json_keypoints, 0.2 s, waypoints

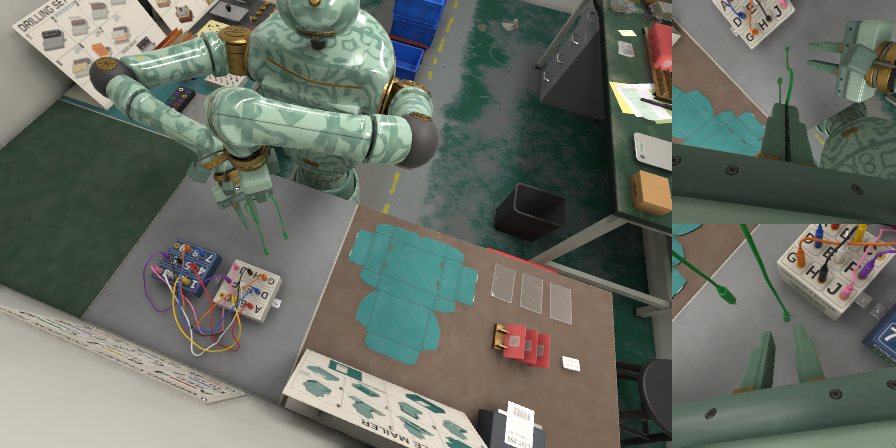R 477 -29 138, 36 48 -80, 80 -59 0, 21. L 492 37 337, -1 0 -100, -77 -64 0, 2. Base. Camera 761 269 875, -44 -11 -89, -36 93 6
{"right": {"points": [433.7, -87.2, 233.9, 460.6, -17.0, 138.2, 493.3, -41.1, 138.3]}, "left": {"points": [492.9, 37.2, 456.6, 483.9, 30.1, 336.6, 500.7, 44.2, 336.5]}, "base": [0.0, 0.0, 0.000]}

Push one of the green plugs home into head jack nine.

{"right": {"points": [435.1, -76.3, 193.3, 457.6, -3.3, 98.5, 491.7, -25.5, 98.3]}, "left": {"points": [492.1, 36.1, 440.4, 484.0, 29.8, 320.4, 499.1, 42.8, 320.4]}, "base": [-0.1, -0.2, 0.000]}
